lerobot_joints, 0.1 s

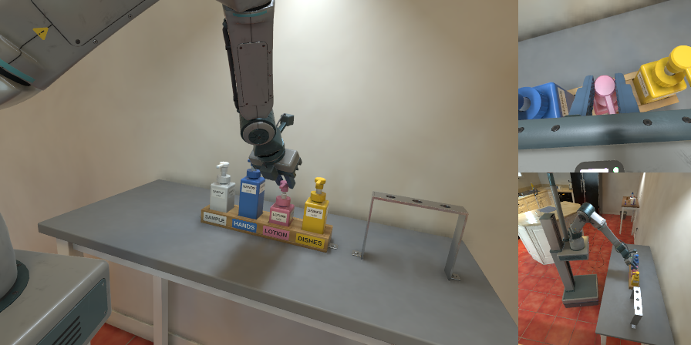R joints 64 42 35 111 -144 16 -58, 580 -357 149, 63 -32 -70, -45 -89 0, 25. Torso joints 569. Base. Camera -173 -338 367, 96 7 -26, 9 -99 8
{"j1.pos": 64.2, "j2.pos": 42.4, "j3.pos": 35.2, "j4.pos": 111.1, "j5.pos": -143.6, "j6.pos": 15.8, "j7.pos": -58.3, "grip.pos": 23, "t1.pos": 569.3, "forward.pos": 0.0, "left.pos": 0.0, "turn_left.pos": 0.0}

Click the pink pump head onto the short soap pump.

{"j1.pos": 64.0, "j2.pos": 43.8, "j3.pos": 35.0, "j4.pos": 110.7, "j5.pos": -143.9, "j6.pos": 16.2, "j7.pos": -58.5, "grip.pos": 14, "t1.pos": 568.6, "forward.pos": 0.0, "left.pos": 0.0, "turn_left.pos": 0.0}
